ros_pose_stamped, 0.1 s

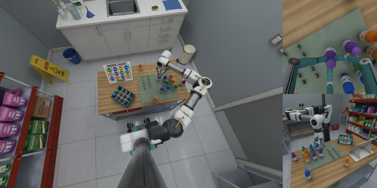R 590 -365 934, 0 0 -100, -88 -48 0, 20, tips 0 -14 199, 15 10 199, -15 9 199. Base. Camera 62 -24 1857, 36 -8 -93, -24 -97 0
pose: {position: {x: 0.5901, y: -0.3652, z: 0.9335}, orientation: {x: 0.859, y: -0.512, z: 0.001, w: 0.000}}
gripper: {position: 0.0201}
thumb: {thumb_x: 0.0000, thumb_y: -0.0136, thumb_z: 0.1989}
index: {index_x: 0.0154, index_y: 0.0096, index_z: 0.1992}
middle: {middle_x: -0.0152, middle_y: 0.0090, middle_z: 0.1990}
base: {forward: 0.0000, left: 0.0000, turn_left: 0.000}

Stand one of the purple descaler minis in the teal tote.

pose: {position: {x: 0.5851, y: -0.3288, z: 0.9820}, orientation: {x: 0.859, y: -0.511, z: 0.001, w: 0.000}}
gripper: {position: 0.0051}
thumb: {thumb_x: 0.0000, thumb_y: -0.0008, thumb_z: 0.1946}
index: {index_x: -0.0019, index_y: -0.0004, index_z: 0.1926}
middle: {middle_x: 0.0011, middle_y: -0.0006, middle_z: 0.1932}
base: {forward: 0.0001, left: -0.0002, turn_left: 0.000}
